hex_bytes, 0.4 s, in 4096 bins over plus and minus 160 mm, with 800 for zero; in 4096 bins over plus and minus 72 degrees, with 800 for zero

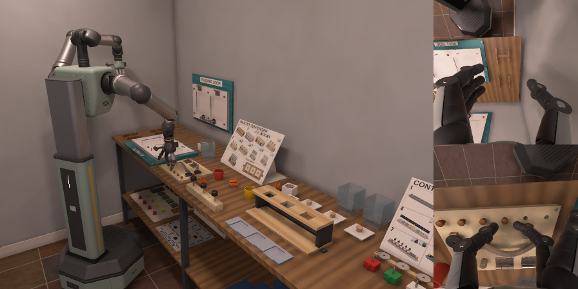R -277 745 1835, 0 100 1, -58 -1 82, 26, tips 0 -22 145, 23 103 129, 0 21 147, -23 103 129. L -732 347 2546, 0 100 -1, -45 1 90, 76, tips 0 48 145, 23 -46 147, 0 -46 146, -23 -46 147. Base. Camera 1619, 0 32 95, 100 0 0

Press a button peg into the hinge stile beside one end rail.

7F67FA907800800800CB880080080080080080080080080080080080080080080080080080064B800800800800800800800800800800800800800800800
